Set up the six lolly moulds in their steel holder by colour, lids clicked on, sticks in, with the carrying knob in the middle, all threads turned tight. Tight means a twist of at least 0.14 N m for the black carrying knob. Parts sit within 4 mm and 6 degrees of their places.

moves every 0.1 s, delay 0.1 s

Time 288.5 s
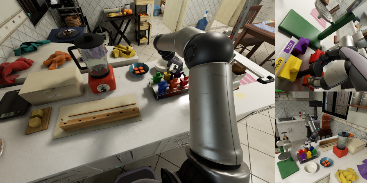C551 R553605373502600500600498495034t514514605i520561606m505560606r491536547e539534303 E484550

R500499499500495500500i500499500e505498498
R500499500500475500500t500501500i500501500m500503500r500499503e514486488
R500498500499454500500t499501500m500502500r500499504
R500498499499439500500r500499504
R499498498499435500500t499501500m501500500r500499504e543477470
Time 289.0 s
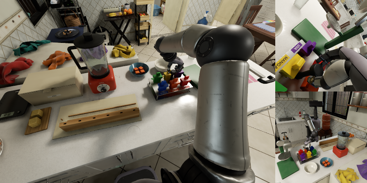C551 R553605373502600499591498540035t513515605i520562606m505563605r491535551e546527297 E484550

R498499498499434500500r500499504
R497500499499434501500r500499504
R498500499499437501500e566515478
R498499499499440500500
R498498500500443500500e571550487
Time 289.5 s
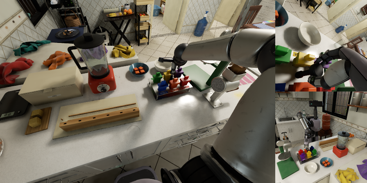C551 R552605373502600499515501599034t513516605i520563606m506562605r491534555e572529286 E484550

R498499500500444500500
R500499500499444500500
R501500499499443500500
R500499499499441500500
R499499499500438500500
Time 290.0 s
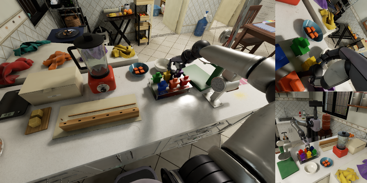C551 R552605373502600498441503580034t513516605i520563606m506562605r491534555e589549286 E484550

R498499499500436501500
R498499499500436501500
R497499499499440501500
R497499499500457501500
R497499498500478501500
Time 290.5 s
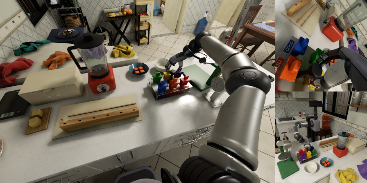C551 R552605373502600499400502499034t513516605i520563606m506562605r491534555e576557301 E484550

hold
hold
hold
Rt500504500i499495500m500496500
Rt500506500i499493500m500495500
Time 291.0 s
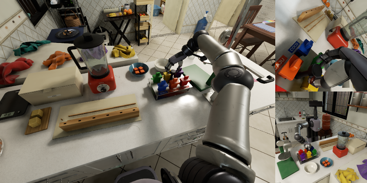C551 R552605373501600500401501487035t513515605i520562606m506562605r491534555e570559305 E484550

Rt500501500m500495500
Ri500493500m500495500
Ri500493500m500495500
Ri500499500m500495500
Ri500500499m500494500
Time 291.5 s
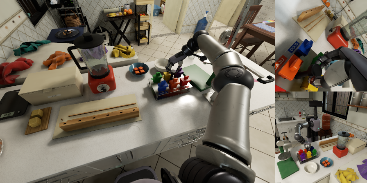C551 R552605373502600500401502487027t513515605i520554606m506555606r491534555e571559305 E484550

Rt500504500i500495499m500499500
Rt500509498i499492498m500497498r500500499
Rt501513498i499490498m499495497r500500497
R500500499500502499500i499492498
R501499500500519499500
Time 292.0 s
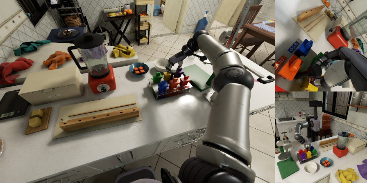C551 R552605373502600500401502488024t513516605i520553606m505554605r491534554e571559305 E484550

R501499500501539499500r500500498
R501499499502555500500t501512497i498491497r500500498e550488458
R501500499502563500500t501513497i498490497m500494498r500500498
R500500499502564501500t502514497i498489496m500493497r500500498
R499499499502562501500i498488496m500492497r500500498e518481469
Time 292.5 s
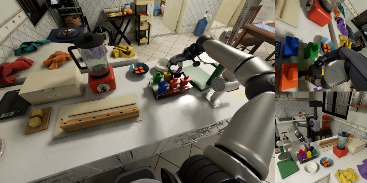C551 R553605373503600499416504553024t512518604i521554606m505554605r491534551e585555293 E484550

R498500498502558501500t503514497r500501498e499465479
R498500498502557500500r500501498
R499499498502556500500
R499499497502557500500
R500499497502558500500t506515497r500501499
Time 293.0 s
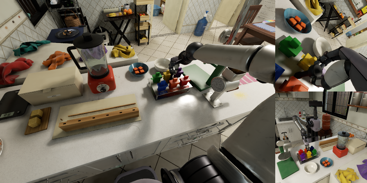C551 R552605373502600499489501599023t510517604i521553606m505554605r491535548e581537285 E484550

R499499497501561500500
R499499497501564499500
R499499497502566499500e435501523
R498500497502567499500t507514497
R498499497502567499500
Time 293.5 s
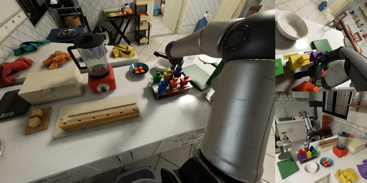C551 R553604373501600500575499566023t509518604i522552606m505555606r491536547e548523291 E484550

R498500496501567499500t510514497m500490496e467534532
R500499497500491500500e506496496
Rt504512497i497493498m499488495
R498497493t499512497m499489496
Rt493510498
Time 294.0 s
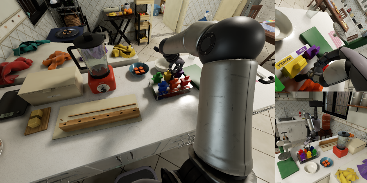C551 R554605374501600501589499545015t522522603i520548605m506553605r491536547e541526295 E484550

Rt490509498i499494498
R498498495499502500500t489511497i499492497m499489495
R499498494500516500500t490516495i499490496m499487494
R499498494500529500500t490517495m499486494
R498498494500527500500t490517494i498491497
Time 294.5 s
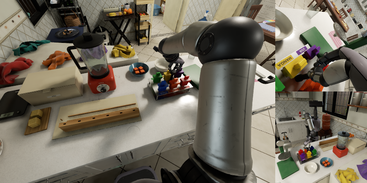C551 R553605374501600501593499537015t520523604i520547605m505553605r491536547e540526295 E484550

Rt491518494i498493497
Ri498494498m499484493
Ri498495498m499484492
R499499492499501500500
R499498497500500500500
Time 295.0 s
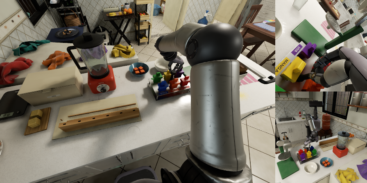C551 R553604374501600501598499520015t516522604i520546604m505555606r491536547e537529298 E484550

hold
Rt494518494
hold
Rt496516495i500496499m500485493
Rt497507498i500498499m500493497
Rt500499500i500501500m500501500
Rt500498500i500502500m499502500
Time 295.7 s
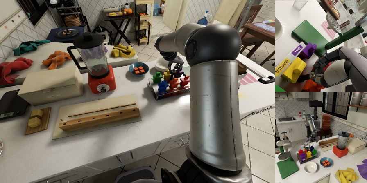C551 R553604374501600502598498520015t515522604i520545604m505555606r491536547e537530298 E484550

Rt499498500i500503500m499503500
R499498496t499497500i500504500m500503500
Rt498493500i501514500m500507499r500499503
Rt497493500i500516500m501505500r500499504
Rt497495500i499514500r500499504
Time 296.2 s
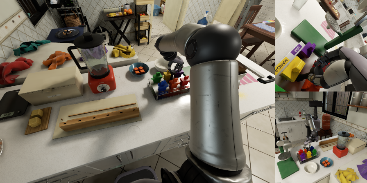C551 R553604374501600501598499520026t515517604i520552605m505560606r491536548e537530299 E484550

Rt498501500i499505500r500499505
Ri500499500r500499504
R499499498499486500500r500499504
R500500496499465499500
R500499495499448499500e530476475
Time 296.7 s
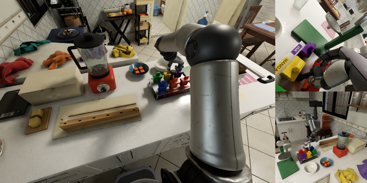C551 R553604374501600501597499524035t513515604i520563605m505563606r491534554e538529299 E484550

R499499496499440500500e542480474
R499499497499439500500e553490476
R499500499499439500500t500501500
R498499500500440500500
R498499500500442500500
